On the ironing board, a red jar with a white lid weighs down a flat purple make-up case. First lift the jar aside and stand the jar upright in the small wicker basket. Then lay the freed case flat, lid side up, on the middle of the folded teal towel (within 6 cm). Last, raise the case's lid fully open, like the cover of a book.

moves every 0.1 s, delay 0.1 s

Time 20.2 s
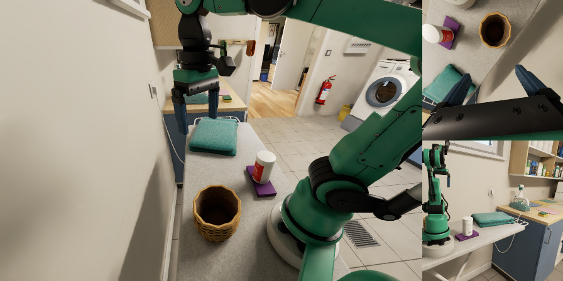C534 R496538316500600500436500423076

hold
R504502502500502500500
R511505505500504500500
R522511510500509500500
R534516515500514500500
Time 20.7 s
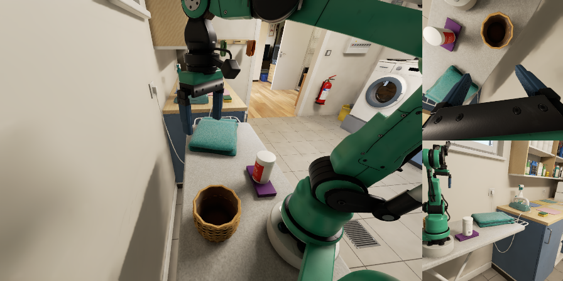C534 R500540318500600500431500427076

R543520518500518500500
R547522520500519500500
R548523521500519499500
R548523521500519499500
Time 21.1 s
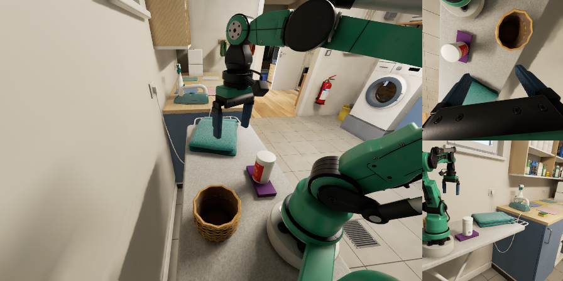C534 R519549326499600499415499448076

R548523521501519499500
R548523521501520499500
R543526519500519499500
R535531515500519500500
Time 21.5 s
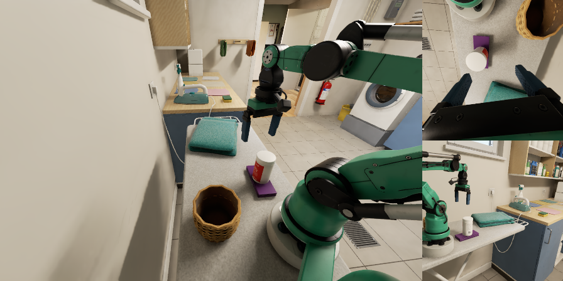C534 R538559334500600500404500473076

R523531510500516500500
R512525506501512499500
R504515502501507499500
hold
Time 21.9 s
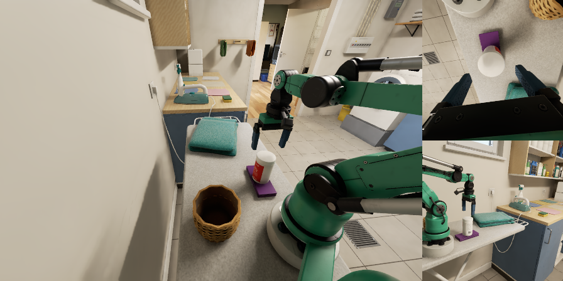C534 R544570336500600500400500491076

hold
hold
R500505500
R499511499
R499517499
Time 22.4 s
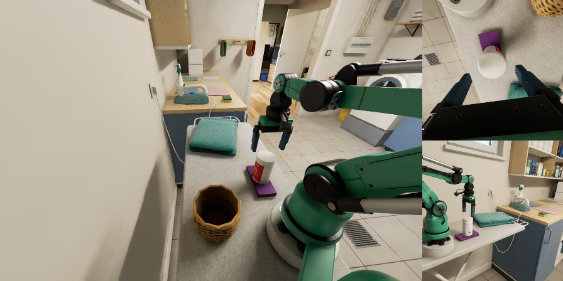C534 R544571336500600501400500491076

R499520499
R500518500
R500514500
R500507500
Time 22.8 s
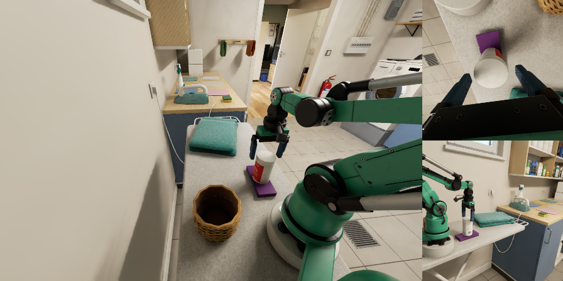C534 R544579336500600501400500491076

hold
hold
R500500500499500500472
hold
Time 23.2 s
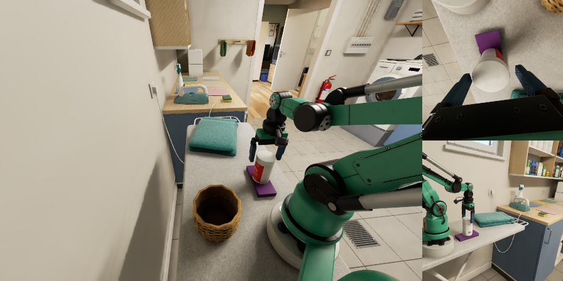C534 R544580336500600500400500491076

R500500500500500500500
hold
hold
hold
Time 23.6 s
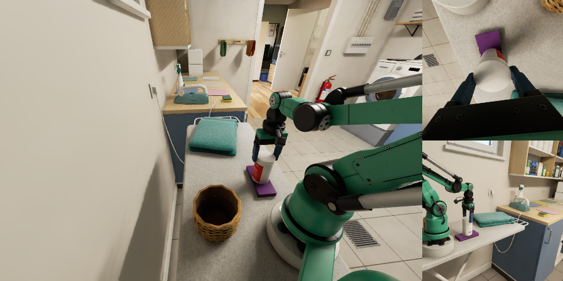C534 R544580336500600500400500491056

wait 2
R499492499
R497482498
R490469492
R483459485
R476458478
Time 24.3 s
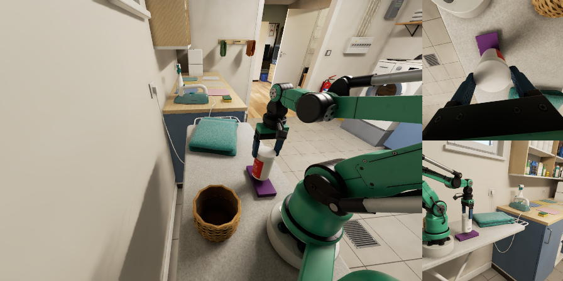C534 R541571334500600500400500491056

R471463473
R465476469
R460487465
R457495462
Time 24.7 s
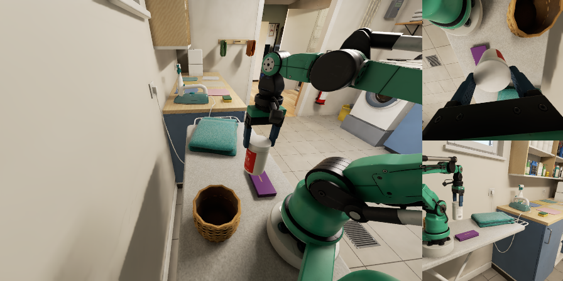C534 R528558322500600501400500491056

R457498461
R458500463
R460501465
R471506474
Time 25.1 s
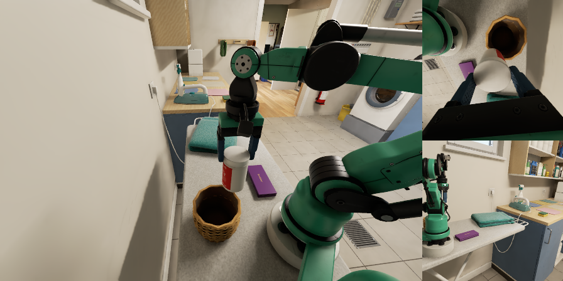C534 R511557307500600501400501491056

R484510486
R493508495
hold
hold
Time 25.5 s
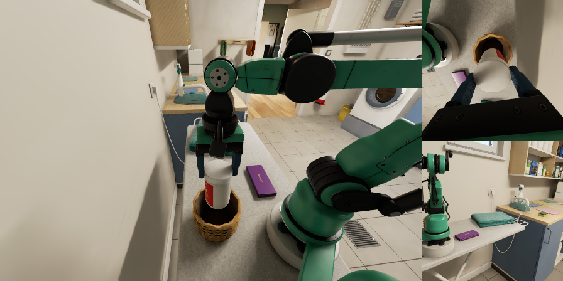C534 R505560302500600500400500491056

R500500500
R500501500
R499506499
R499512499
R499522499
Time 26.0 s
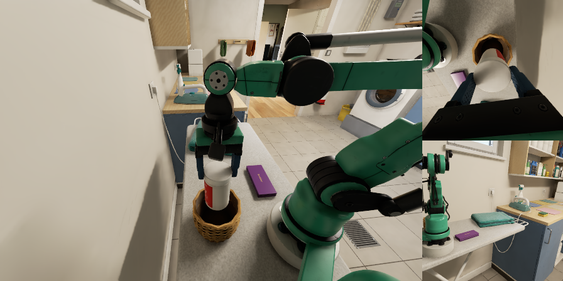C534 R505562301500600500400500491056

R499531499
R499536499
R500535499
R500528500
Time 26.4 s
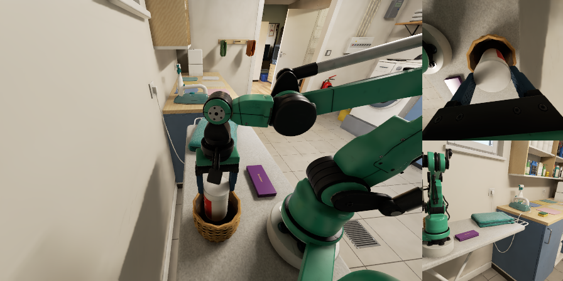C534 R504575301500600500400500491056

R500520500
R500513500
R500508500
hold
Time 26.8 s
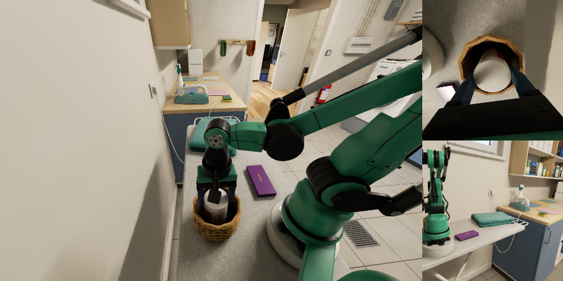C534 R504583301500600500400500491056

hold
R500501500
hold
hold
R500499500
hold
hold
hold
R500500500500500500511
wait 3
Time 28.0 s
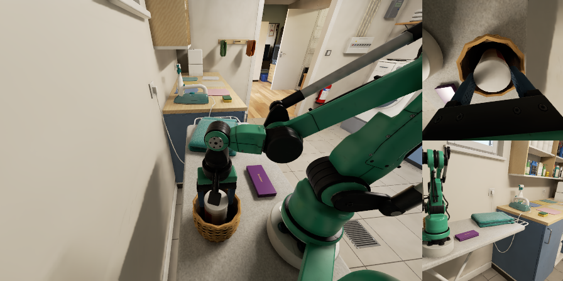C534 R504584301500600500400500491056

hold
hold
hold
R500495500
R500488501
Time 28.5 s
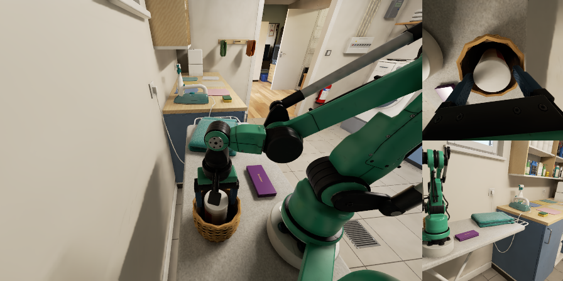C534 R504583301500600500400500491067

R507481507497500500500
R515478515494499499508
R525484526492499499500
R531496533492499499500
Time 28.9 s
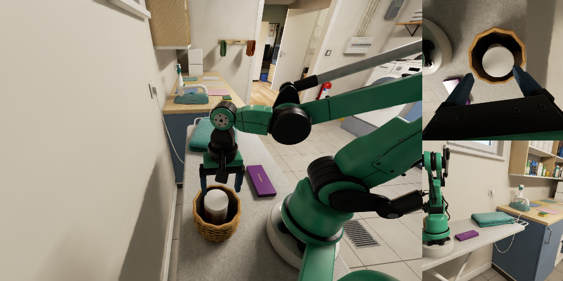C534 R510575307501600493400500490067

R535504537492499499500
R536508538492499499500
R535512537492499498500
R534518536492499498500
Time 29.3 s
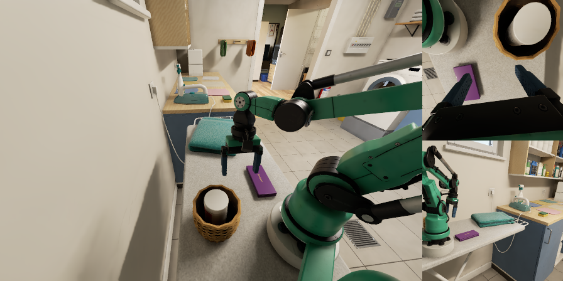C534 R524578322502598481401500489075

R532524535492499498500
R530529532492499498500
R529532531492499498500
R528531529493499499500
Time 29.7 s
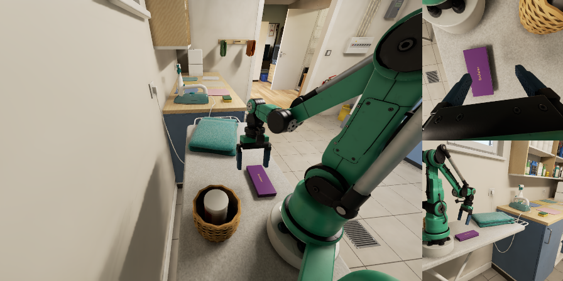C534 R537589336503595469401500488075

R522525523494499499500
R515517515496500499500
R508509508
hold
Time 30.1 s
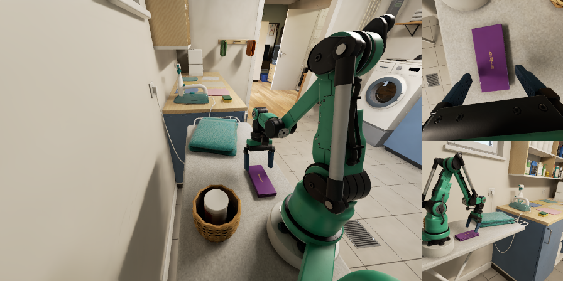C534 R544596343504593463401499488075

R500501501
hold
hold
R498503497500501500500
R496507494500502500500
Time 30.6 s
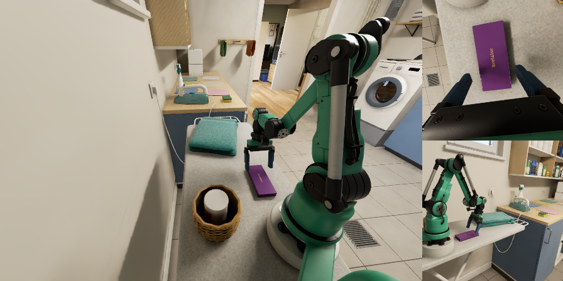C534 R544597342504593463401500488075

R497512494500502500500
R498516497
R499515500
R500510500
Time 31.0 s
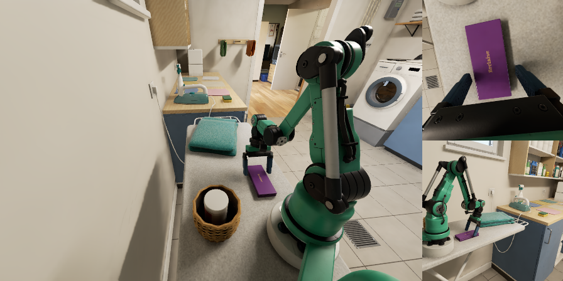C534 R543603341503593463401500490075

R501505500
hold
hold
R500500500500500500474
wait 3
